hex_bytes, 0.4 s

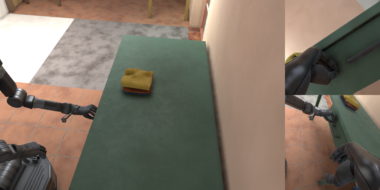R -497 1036 663, -6 100 6, 67 0 74, 43, tips 15 18 125, 21 76 125, 4 75 125, -12 75 122, -27 78 110. L -252 1180 1035, 81 53 -25, -52 85 11, 0, tips 15 -42 123, 22 -52 125, 4 -48 124, -12 -50 121, -27 -53 109. Base. Camera 1878, 1 68 73, 100 -2 0

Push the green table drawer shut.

8157EA7FD7F780081C51C8017538008018A97FF8008BA8017FF8BB80080488D80782185977780A81E7F99F57FF99F82C81069B82C7EE6C48257F76C18207D86AD81A800800800
